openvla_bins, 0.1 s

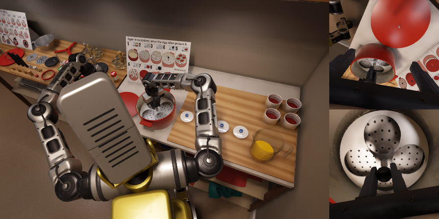R -49 -22 1105, 11 57 81, 82 -51 25, 25. L -304 -111 1029, 42 54 73, 5 -82 57, 110. Base. Camera 964, -12 -58 -81

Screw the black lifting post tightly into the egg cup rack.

128 128 128 133 153 164 1 128 128 128 128 128 128 255 128 128 128
